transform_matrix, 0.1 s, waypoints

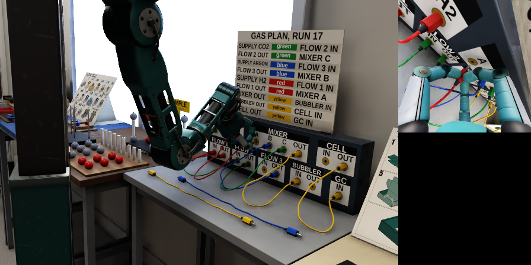R 518 275 133, 73 16 -67, 51 -77 37, 9, tips 0 -17 138, 5 3 133, -14 8 138. Base. Camera -50 -882 456, 31 93 -22, 95 -31 3
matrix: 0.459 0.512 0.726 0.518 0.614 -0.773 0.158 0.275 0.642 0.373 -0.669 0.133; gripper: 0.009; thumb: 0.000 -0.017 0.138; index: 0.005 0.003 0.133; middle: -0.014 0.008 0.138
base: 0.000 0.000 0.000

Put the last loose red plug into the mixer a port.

matrix: 0.459 0.512 0.726 0.530 0.614 -0.773 0.157 0.280 0.642 0.373 -0.670 0.133; gripper: 0.000; thumb: 0.000 -0.010 0.133; index: 0.006 0.004 0.135; middle: -0.006 0.002 0.131
base: 0.000 0.000 -0.001
